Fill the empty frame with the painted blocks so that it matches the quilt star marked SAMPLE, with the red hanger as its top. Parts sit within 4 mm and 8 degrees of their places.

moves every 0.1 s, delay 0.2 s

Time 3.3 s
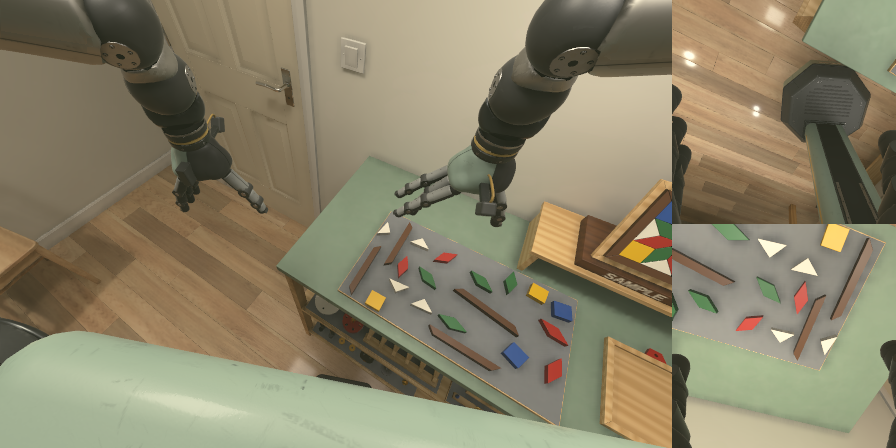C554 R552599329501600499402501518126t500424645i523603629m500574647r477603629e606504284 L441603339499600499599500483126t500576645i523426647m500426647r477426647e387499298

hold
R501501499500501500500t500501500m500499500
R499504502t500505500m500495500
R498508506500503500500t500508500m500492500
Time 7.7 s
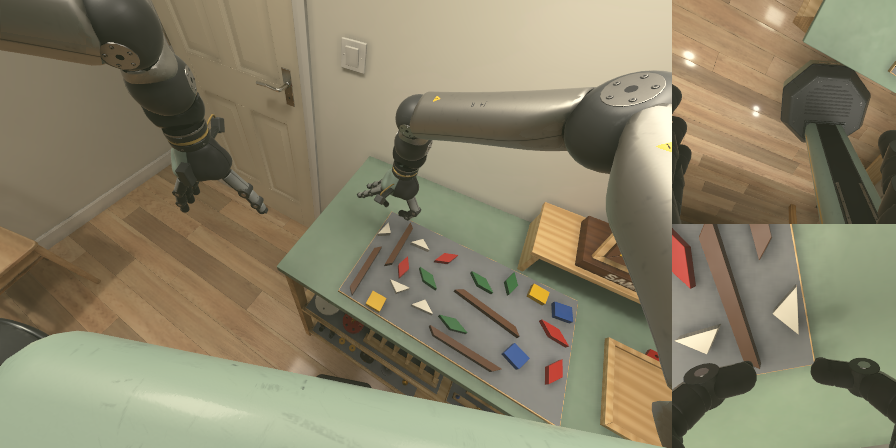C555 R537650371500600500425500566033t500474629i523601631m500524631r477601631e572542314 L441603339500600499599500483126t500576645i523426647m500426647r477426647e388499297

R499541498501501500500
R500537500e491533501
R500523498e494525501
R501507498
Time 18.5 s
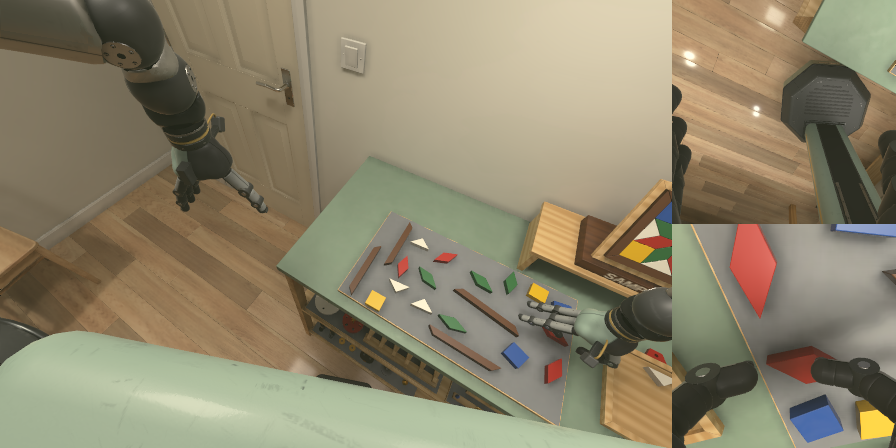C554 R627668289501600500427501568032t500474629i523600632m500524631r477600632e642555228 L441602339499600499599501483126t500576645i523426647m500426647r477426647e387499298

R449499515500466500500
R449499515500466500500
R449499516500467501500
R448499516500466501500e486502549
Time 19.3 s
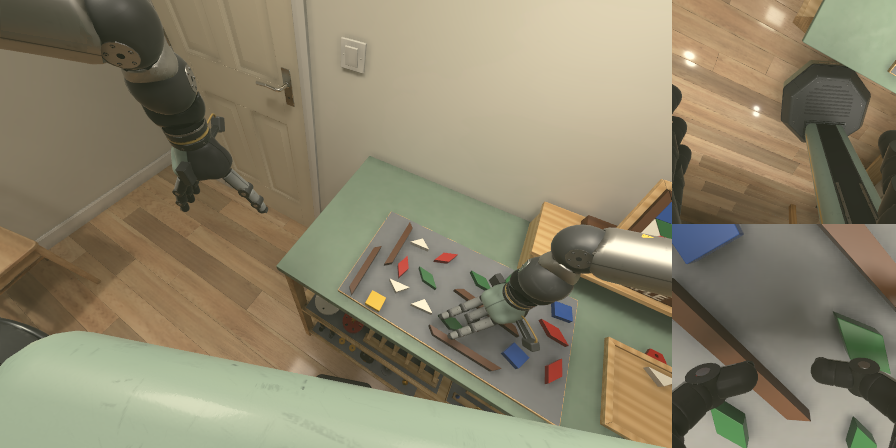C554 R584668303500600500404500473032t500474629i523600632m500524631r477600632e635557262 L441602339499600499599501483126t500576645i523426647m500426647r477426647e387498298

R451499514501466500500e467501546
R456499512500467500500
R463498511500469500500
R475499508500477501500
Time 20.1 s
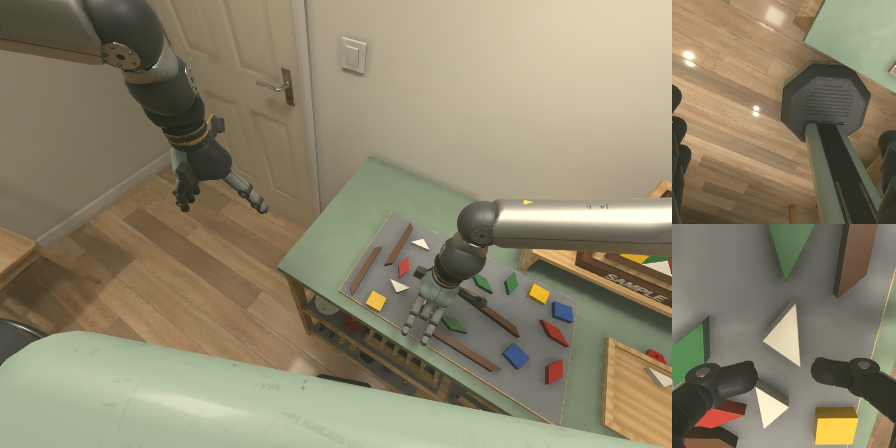C555 R554668313500600500455500411032t500474629i523600632m500524631r477600632e615559292 L441603339499600499599500483126t500576645i523426647m500426647r477426647e388498297

hold
hold
hold
R502500499
hold
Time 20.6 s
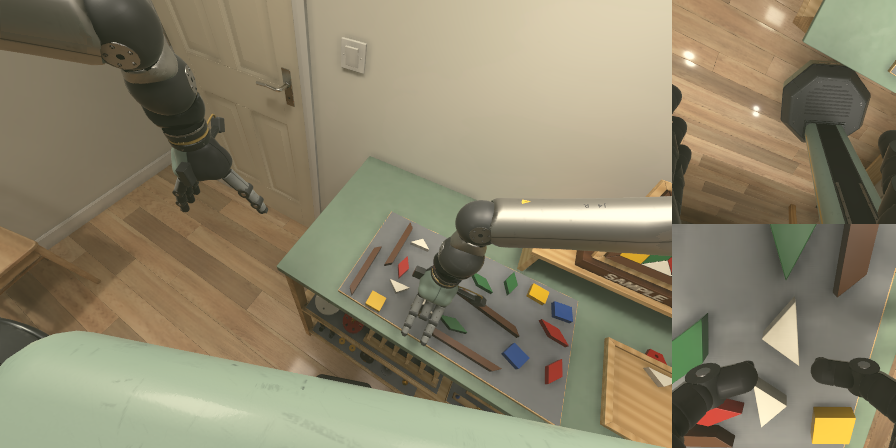C555 R553668313500600500456500410032t500474629i523600632m500524631r477600632e614559293 L441603339499600499599500483126t500576645i523426647m500426647r477426647e387499297

hold
hold
R502508498
R503516498
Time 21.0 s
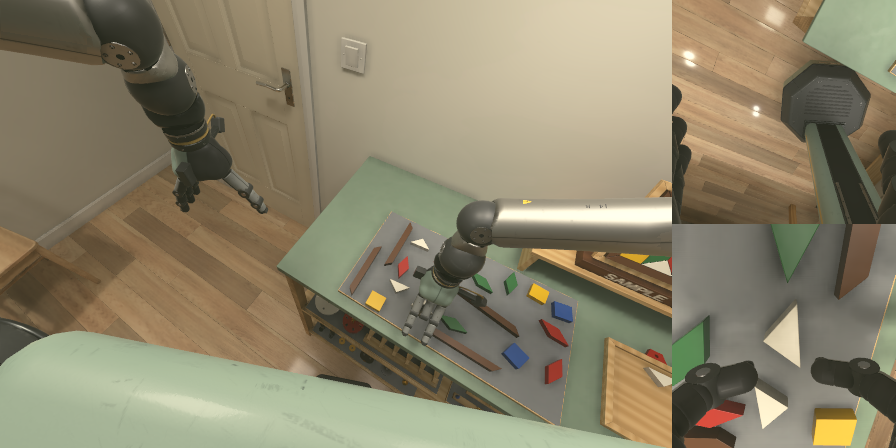C554 R554668313500600500455500410032t500474629i523600632m500524631r477600632e614559293 L441603339499600499599500483126t500576645i523426647m500426647r477426647e387499297

R503518498
R501514499
R500511499
R500507499
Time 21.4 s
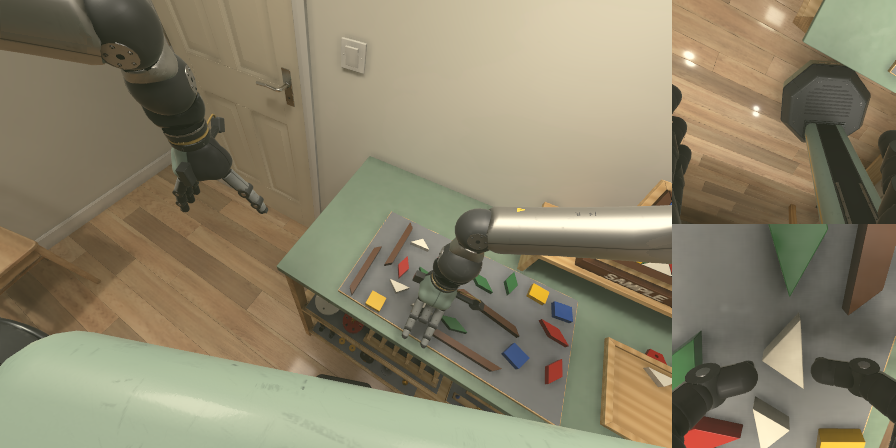C554 R555674313500600500455500410032t500474629i523600632m500524631r477600632e614562292 L441603339499600499599500483126t500576645i523426647m500426647r477426647e387499297

R500503499
hold
hold
hold
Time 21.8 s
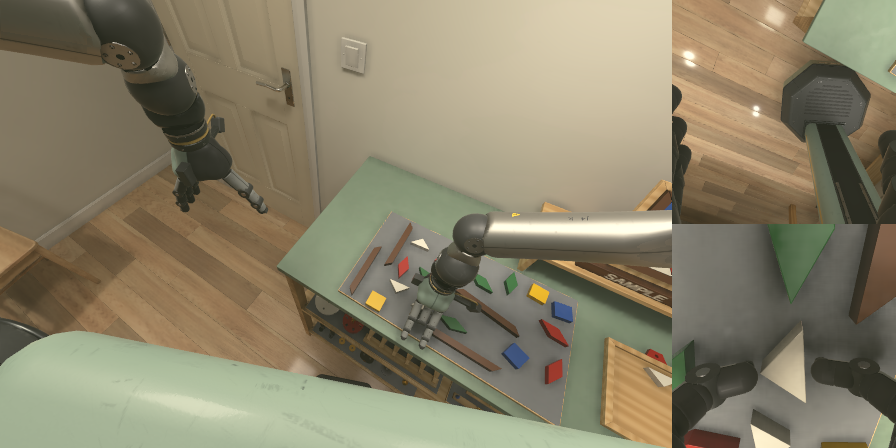C554 R555677313500600500455500410032t500474629i523600632m500524631r477600632e613564292 L441603339499600499599500483126t500576645i523426647m500426647r477426647e387499297

Rt500503500i500503497m500496500r500503497
Rt500505500m500495500
Rm500495500
Rt500504500m500495500
Rt500500499m500495500
Ri500503497m500497498r500503497
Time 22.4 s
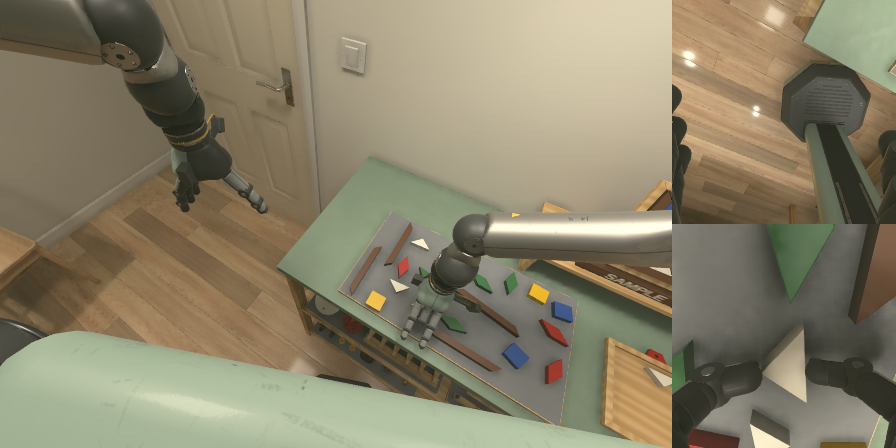C554 R555677313500600500456500410025t500478629i523599632m500520631r477599632e613564292 L441603339499600499599500483126t500576645i523426647m500426647r477426647e387499297

Rt500501498i500499500m500495497r500499500
Ri500497502r500497502
R500497499t500504498i500496503m500495498r500496503
R500493499i500498502r500498502
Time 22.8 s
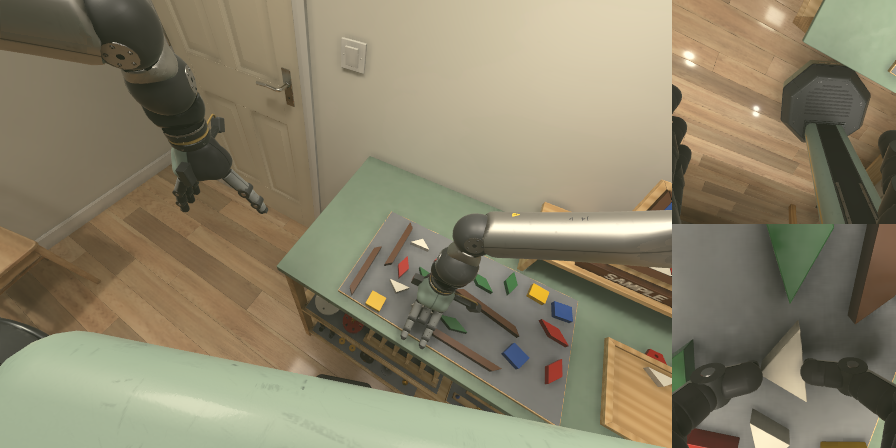C554 R555677313500600500455500410023t500477629i523598634m500518630r477598634e613564292 L441603339499600499599500483126t500576645i523426647m500426647r477426647e387499297

R500489499
R500486499i500501500r500501499e502489501
R503485498
R507487495r500498501
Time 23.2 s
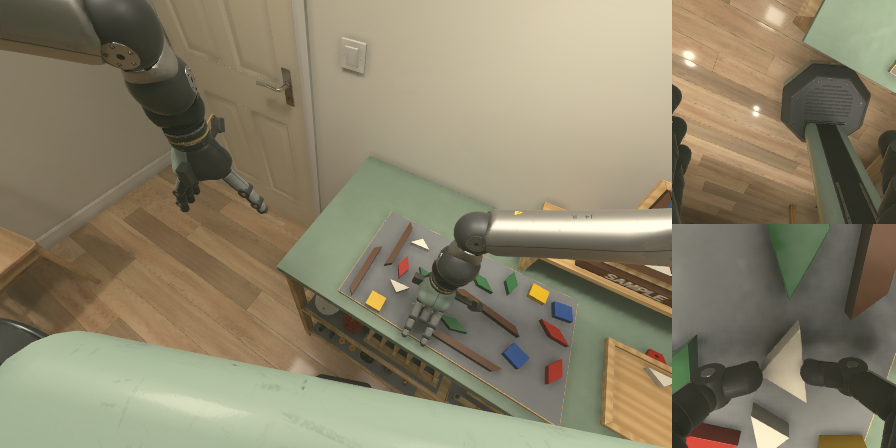C555 R555675313500600500456500410023t500477629i523592638m500518630r477592638e614563292 L441603339499600499599500483126t500576645i523426647m500426647r477426647e387499297

R515490490500501500500i500499500r500496502
R525493484
R536496478500501500500r500495503
R543499474r500495503
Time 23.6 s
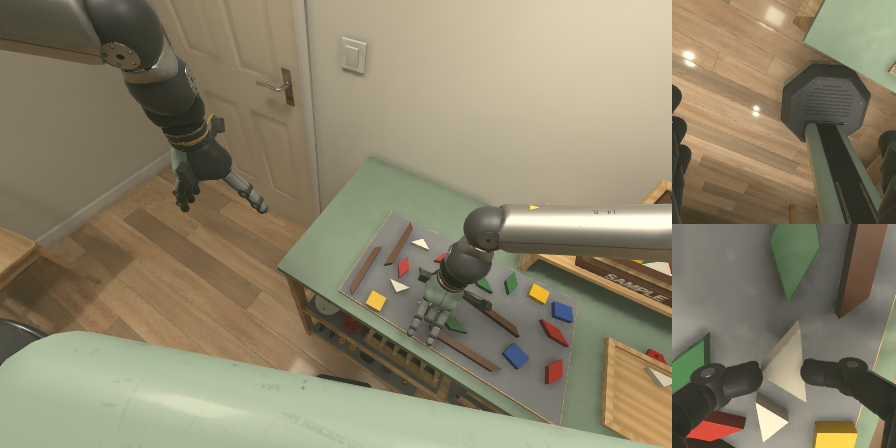C555 R558669311500600500455500411023t500478629i523590639m500518630r477590639e618559289 L441603339500600499599500483126t500576645i523426647m500426647r477426647e388499297

R547501471500501500500e532495452
R548501470e530492448
R548501470500501499500e527495444
R548501471500502499500e522503438
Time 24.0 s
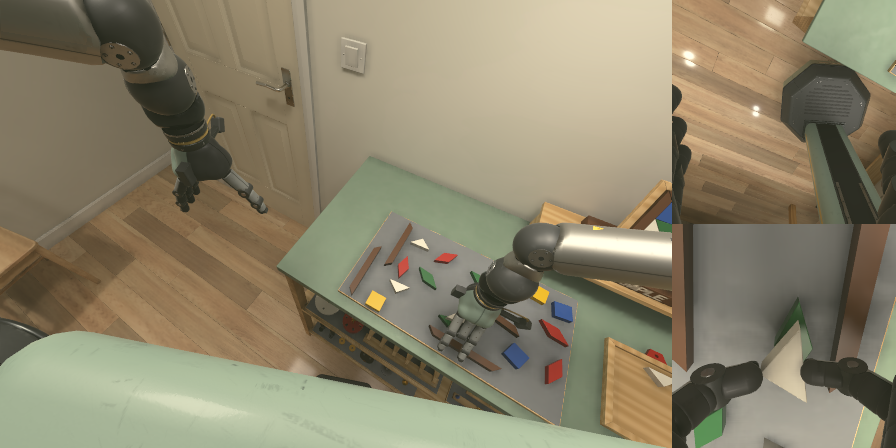C554 R575668301500600500454500411023t500478629i523586642m500518630r477584642e631557272 L441603339500600499599500483126t500576645i523426647m500426647r477426647e387499297

R547501470e518502436
R549501470500501500500e513496437
R548500471501501500500
R547501471500501499500
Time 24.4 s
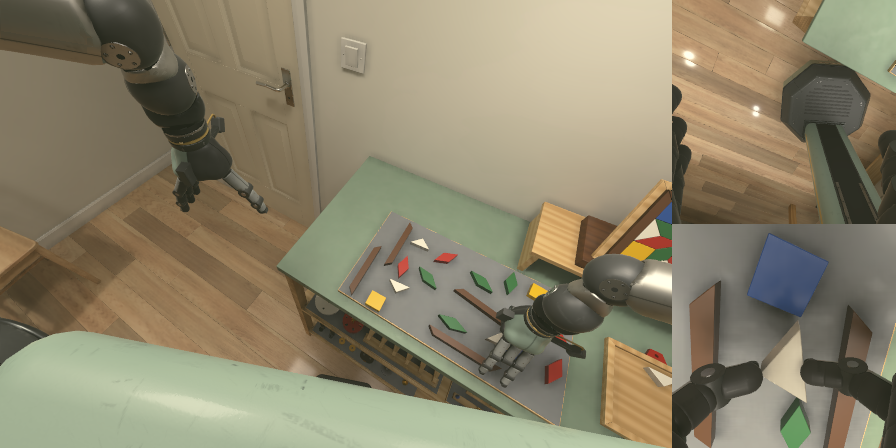C554 R596669288500600500452500412023t500478629i523586642m500518630r477584643e641556245 L441603339499600499599500483126t500576645i523426647m500426647r477426647e387499298

R548501471500501499500
R547501471500501499500
R548501470500502499500
R548500471
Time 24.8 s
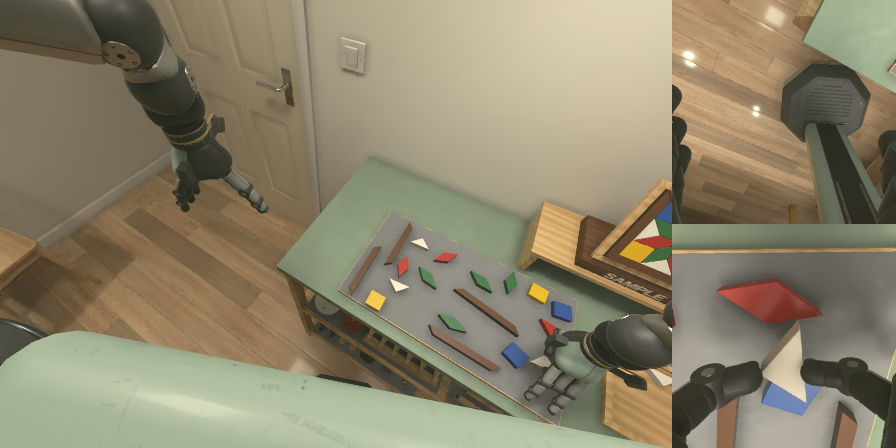C554 R616670276500600500451500413022t500478629i523586642m500518630r477584643e642554221 L441602339499600499599500483126t500576645i523426647m500426647r477426647e387499298

R548500471e491500468
R547501470500501500500
R547501471
R547500471500501499500
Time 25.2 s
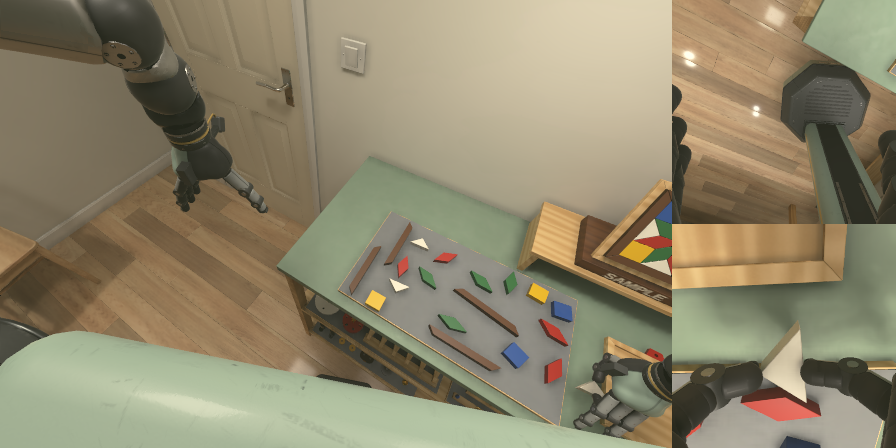C554 R637670263500600500449500414022t500478629i523586642m500518630r477584643e638553204 L441602339499600499599500483126t500576645i523426647m500426647r477426647e387499298

R544500473500501499500
R537500476500501499500
R528500482500501499500e499501498
R517499489e499503498
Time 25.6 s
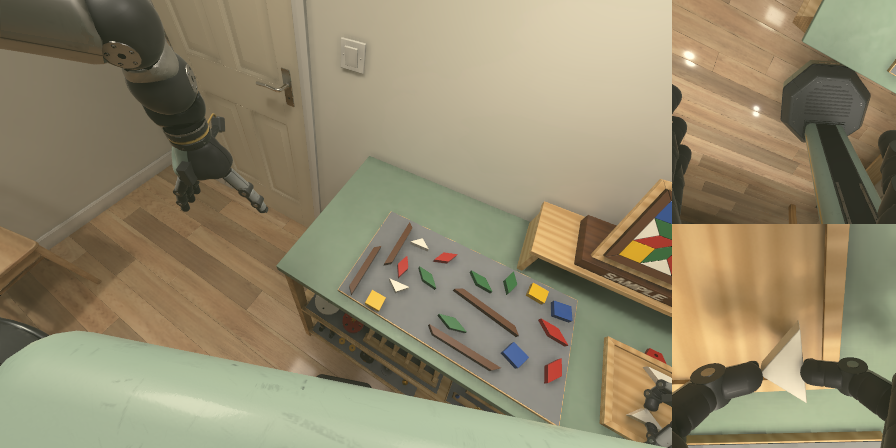C554 R657671251500600500448500415022t500478629i523586642m500518630r477584643e636552198 L441602340499600499599500483126t500576645i523426647m500426647r477426647e387499298

R509499494
hold
hold
hold
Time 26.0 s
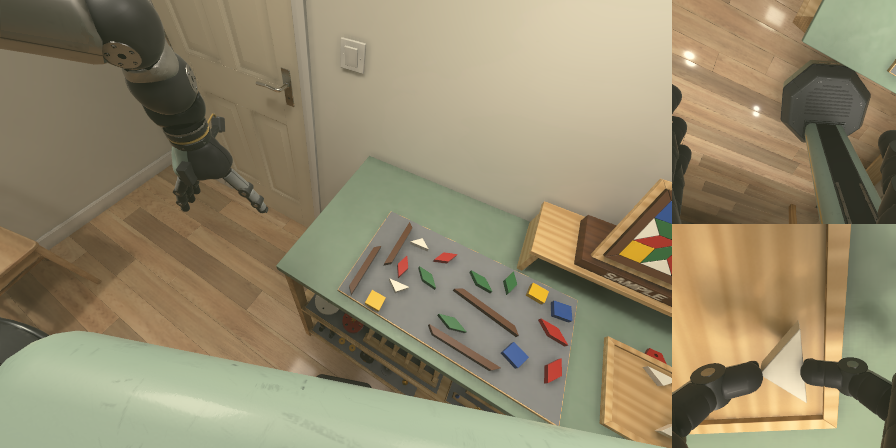C554 R666671246500600500447500415022t500478629i523586642m500518630r477584643e635552197 L441602340499600499599501483126t500576645i523426647m500426647r477426647e387499298

R499499499
hold
hold
R498498499
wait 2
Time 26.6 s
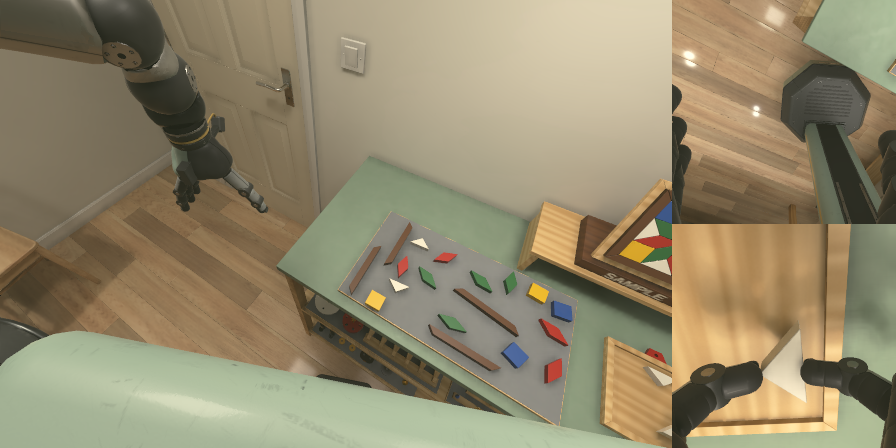C554 R667671246500600500447500415022t500478629i523586642m500518630r477584643e635552197 L441602340499600499599501483126t500576645i523426647m500426647r477426647e387499298

hold
R499503499500503501500
R500507499500505501500
R500508499
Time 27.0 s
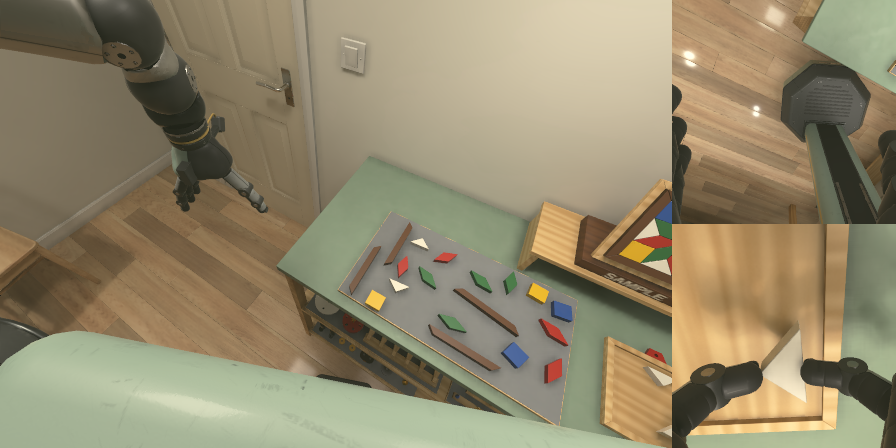C554 R666671246500600500447500415022t500478629i523586642m500518630r477584643e635552196 L441602340499600499599501483126t500576645i523426647m500426647r477426647e387499298

R499507499500501500500
R499507499
R499506499
R498504499
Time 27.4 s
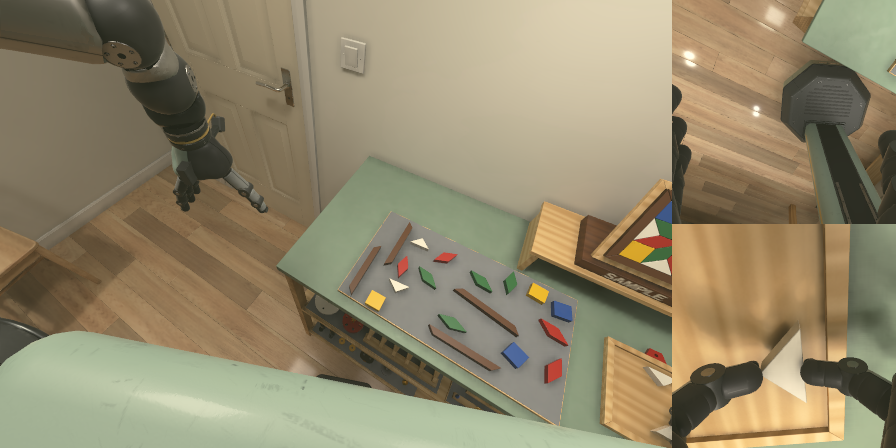C554 R667675245499600500443499418022t500478629i523586642m500518630r477584643e636553199 L441602340499600499599501483126t500576645i523426647m500426647r477426647e387499298

R498502499
hold
hold
hold
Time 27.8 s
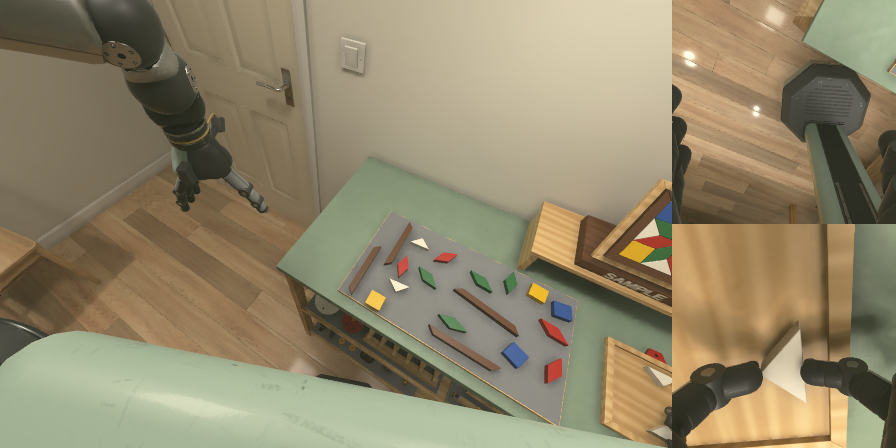C554 R666677245499600500443499418022t500478629i523586642m500518630r477584643e637553200 L441602340499600499599501483126t500576645i523426647m500426647r477426647e387499298

R500500500t500502499i500503498m500497499
Rt500501500i500501500m500499500
Rt500499500m500501500
hold
Rt500498500m500502500
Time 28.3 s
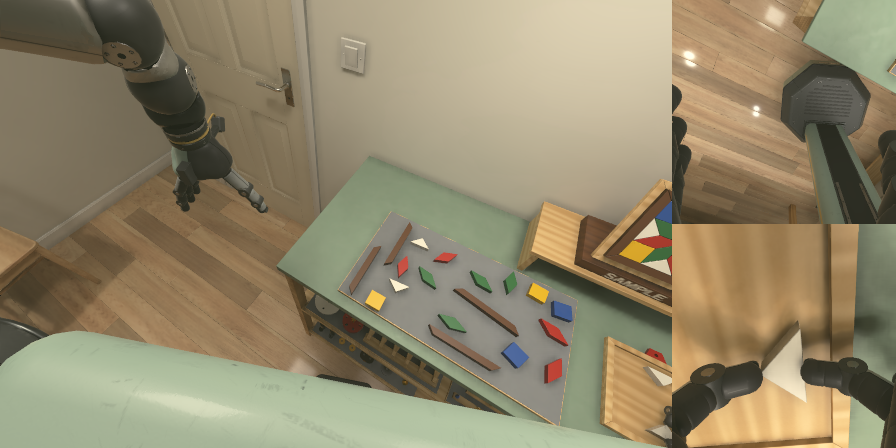C554 R667677246499600500443499418023t500478629i523586642m500518631r477584643e637553201 L441602340499600499599501483126t500576645i523426647m500426647r477426647e387499298

Rt500496500i500507495m500506500r500509495
R499495499t500493500i500510493m500509500r500513492
R498489499t500491500i500510493m500510500r500514490e500495497
R495486501t500494500i500509493r500510492
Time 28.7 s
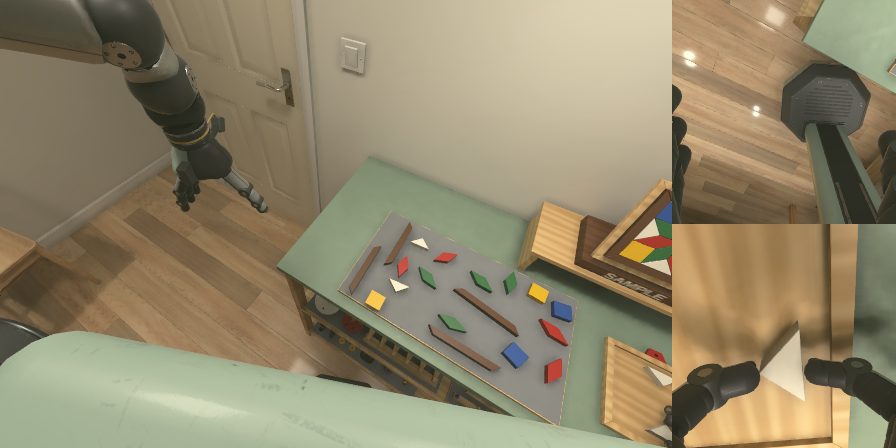C554 R667677245499600500443499418029t500475629i523590639m500522631r477589640e637553201 L441602340499600499599501483126t500576645i523426647m500426647r477426647e387499298

R489485504r500507494
R479485510i500504496r500504496
R469487514i500503497m500501500r500503497
R460491519i500503497r500503497
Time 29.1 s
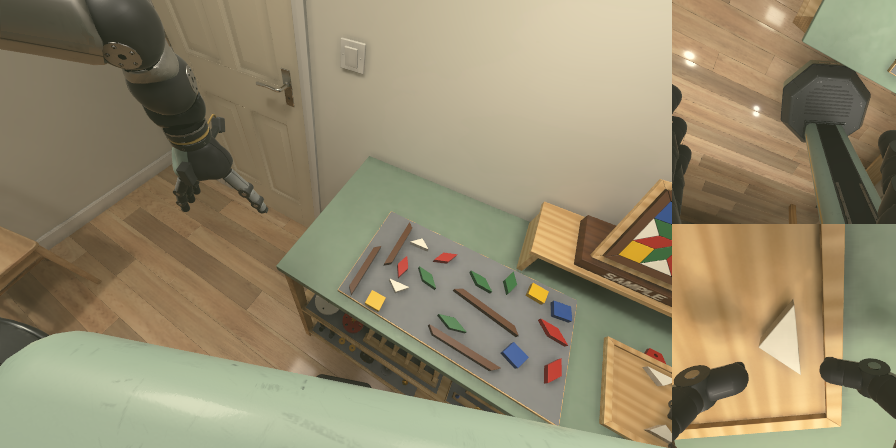C554 R664672247499600500443500418044t500469628i523600632m500530631r477600631e636551198 L441603340499600499599501483126t500576645i523426647m500426647r477426647e387499298

R454494522
R450496523e503504509
R451498523e505506514
R451499523500499501500r500504496
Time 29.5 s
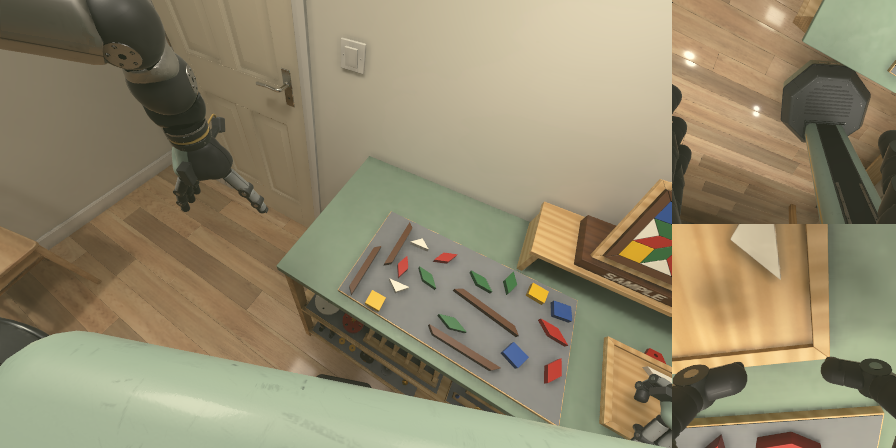C554 R646669256500600500443500418045t500468629i523599632m500530631r477600632e636550198 L441603340499600499599501483126t500576645i523426647m500426647r477426647e387499298

R451499522i500504496
R451499523
R451499523
R451499523
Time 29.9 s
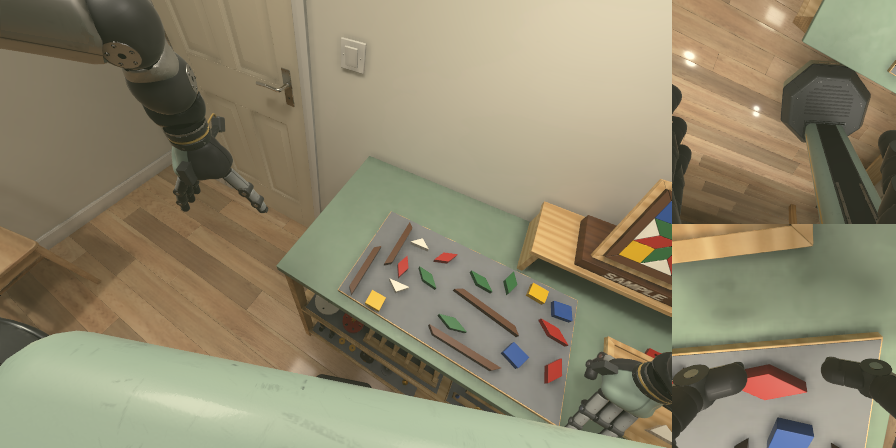C554 R626668266499600500444499417045t500468629i523600632m500530631r477600631e639552206 L441602340499600499599501483126t500576645i523426647m500426647r477426647e387498298

R450499522500499500500
R451499522
R452499522e499507557
R451499523e494507562
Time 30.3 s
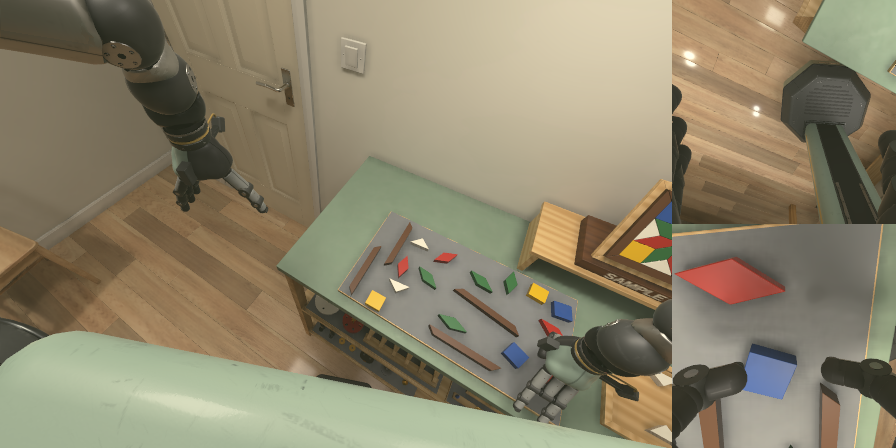C554 R605668276500600500445499417045t500468629i523600632m500530631r477600631e642555224 L441602339499600499599501483126t500576645i523426647m500426647r477426647e387498298

R452498523e489507563
R451499522e484508563
R451499523500499501500e478508562
R451499522
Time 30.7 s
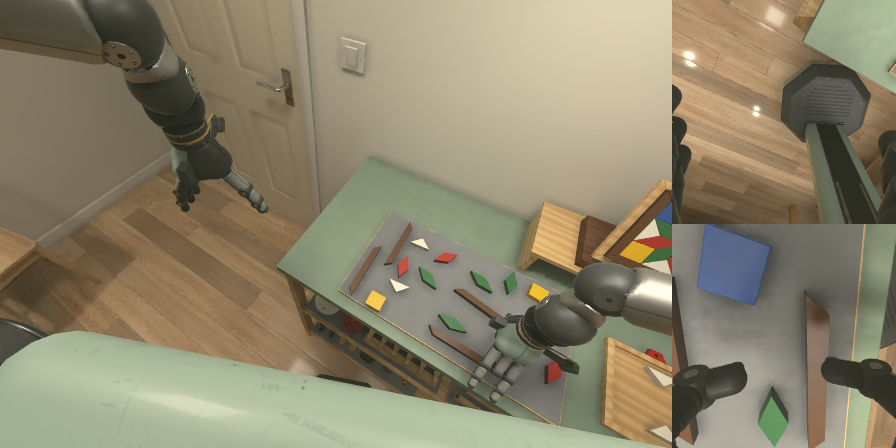C554 R584668286500600500445500417045t500468629i523600632m500530631r477600631e640558249 L441603339499600499599501483126t500576645i523426647m500426647r477426647e387498298

R451498523
R451499522
R450499522e460507551
R452499521500499500500e457500548
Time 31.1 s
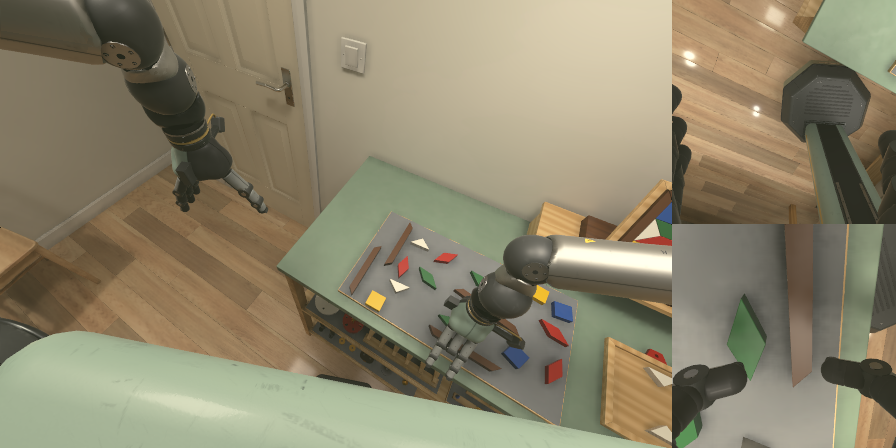C554 R564668296499600500446499416045t500468629i523600632m500530631r477600631e629562274 L441602339499600499599501483126t500576645i523426647m500426647r477426647e387498298

R452498523e455500543
R452499522e455504536
R453499521e456506530
R459499519e461503524
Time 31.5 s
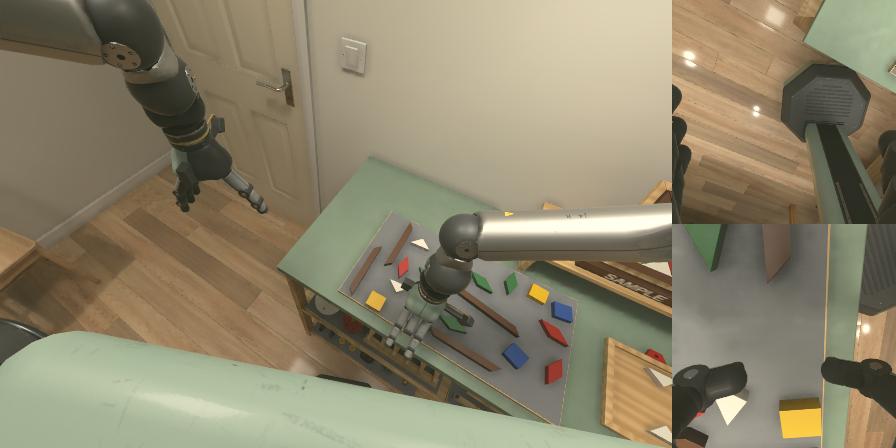C555 R543668306500600500446499416045t500468629i523600632m500530631r477600631e611564295 L441603339499600499599500483126t500576645i523426647m500426647r477426647e388498297

R466499516
R478499510501499500500
R487499505
R494499502
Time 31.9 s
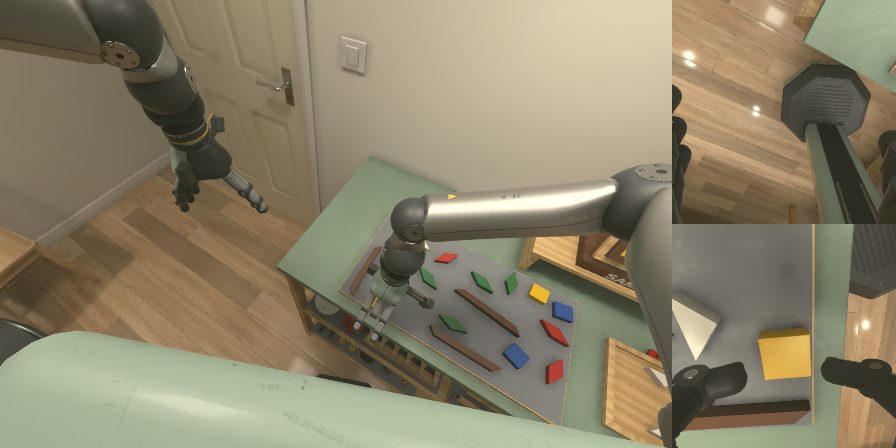C555 R526667314500600500446500416045t500468629i523600632m500530631r477600631e594565306 L441602339500600499599500483126t500576645i523426647m500426647r477426647e388498297

hold
hold
hold
hold
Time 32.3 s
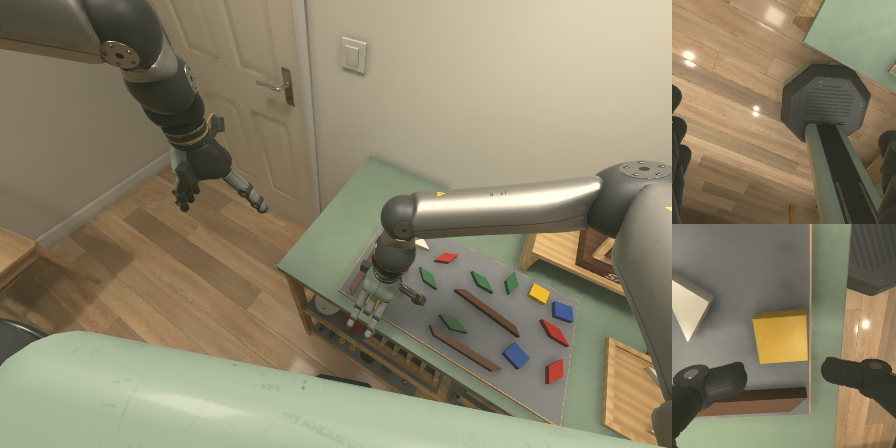C555 R524667316500600500447500415045t500468629i523600632m500530631r477600631e590565308 L441602339500600499599500483126t500576645i523426647m500426647r477426647e388498297

hold
R502500499
hold
R502500499
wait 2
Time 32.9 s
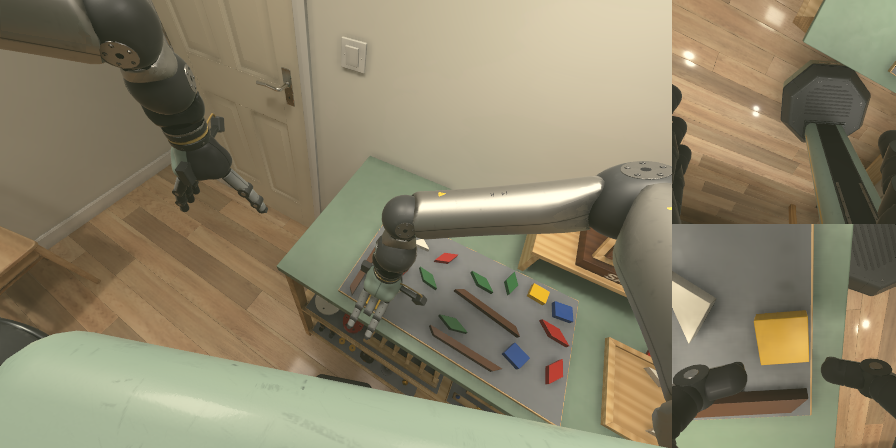C555 R524667316500600500447500415045t500468629i523600632m500530631r477600631e590565308 L441602339500600499599500483126t500576645i523426647m500426647r477426647e388498297

hold
R501507498
R500515497
R500517498499500500500
R501515499
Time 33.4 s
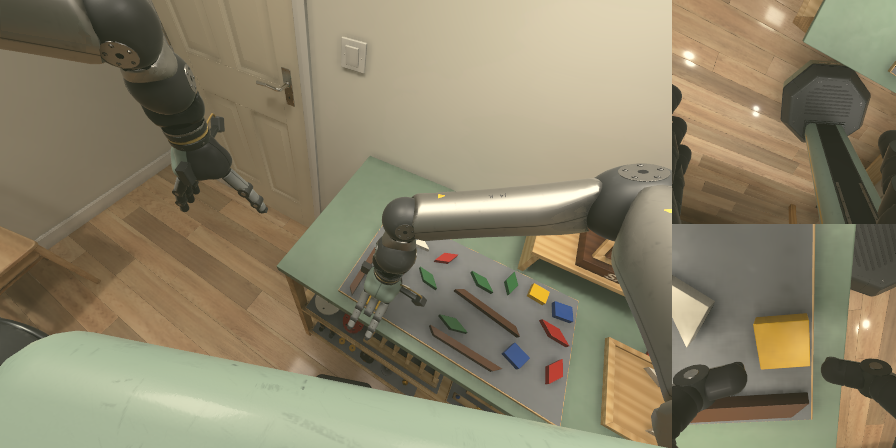C554 R524670315500600500447500415045t500468629i523600632m500530631r477600631e590566307 L441602339500600499599500483126t500576645i523426647m500426647r477426647e388498297

R501511499
R501507499
R500503499
hold
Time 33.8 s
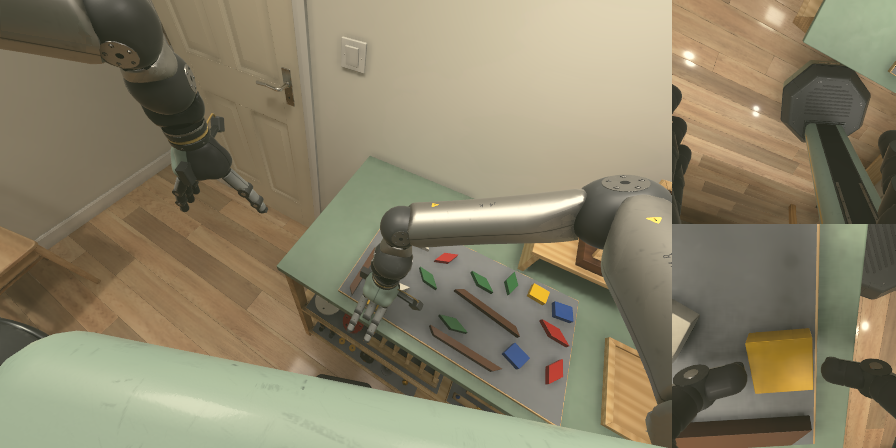C555 R524676315500600499447499415045t500468629i523600632m500530631r477600631e589570307 L441602339500600499599500483126t500576645i523426647m500426647r477426647e388498297

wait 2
Rt500505500i500503497m500496500r500503498
Rt500507500m500495500
Rm500495500
Rm500495500
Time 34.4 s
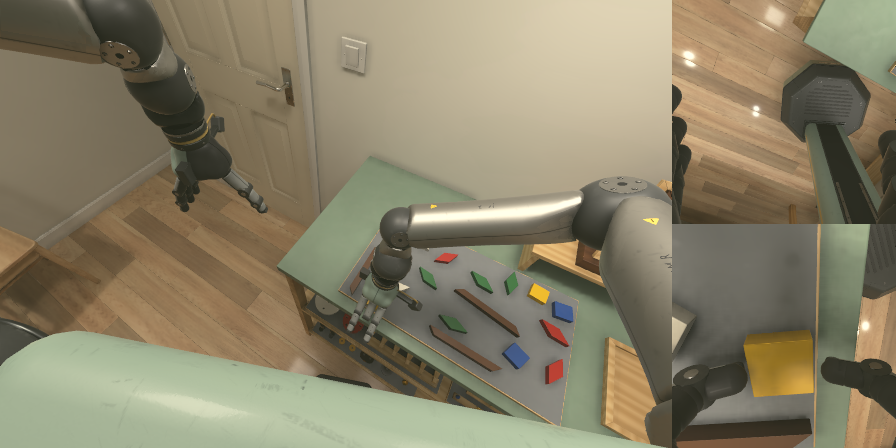C555 R524676315500600499447499415043t500469629i523600632m500530631r477601631e589571307 L441602339500600499599500483126t500576645i523426647m500426647r477426647e388498297

Rt500501500m500498500
Rt500500499i500503497m500497498r500499501
R501500499t500501499i500499500m500495498r500494505
Ri500497503
R501498499t500503499i500496503m500495499r500494505
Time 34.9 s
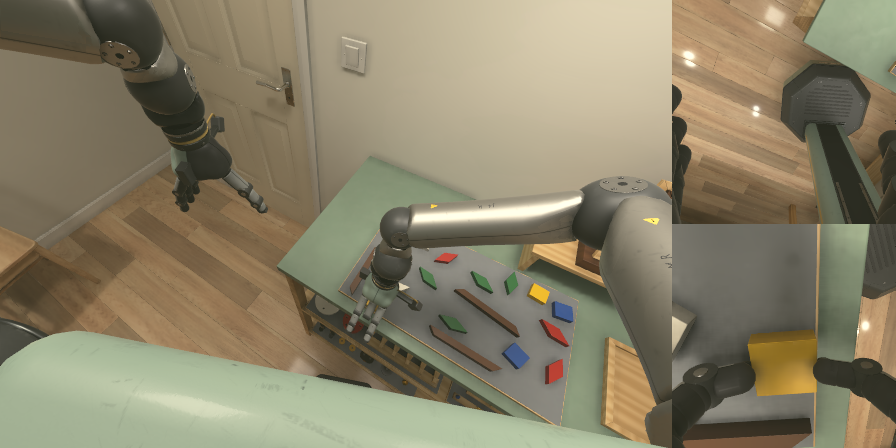C554 R524676315500600499447499415035t500473629i523598633m500525630r477602630e589571307 L441602339500600499599500483126t500576645i523426647m500426647r477426647e388498297

R501493499i500497502r500494505
R501489499i500497502r500493505
R501486499t500504498i500495503m500494498r500494505
R503485497i500495503
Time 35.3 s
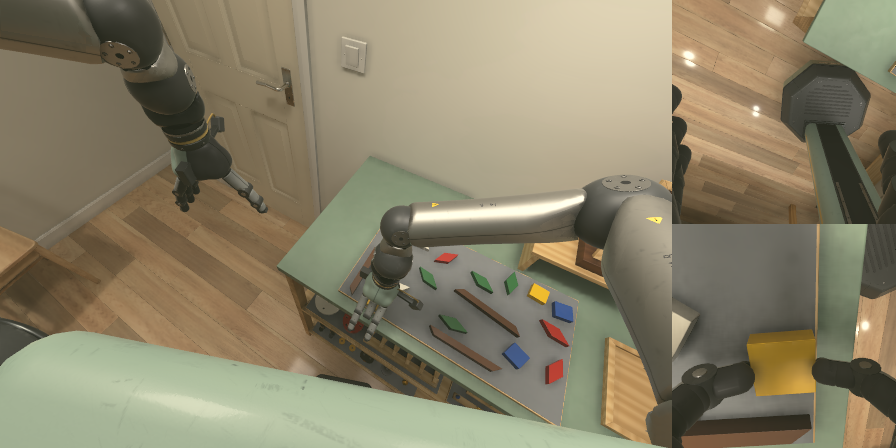C555 R524675315500600499447499415034t500473629i523593637m500525631r477595636e589570307 L441602339500600499599500483126t500576645i523426647m500426647r477426647e388498297

R508486496i500495503r500497502
R517489494i500495503r500499501
R528493491
R539496487
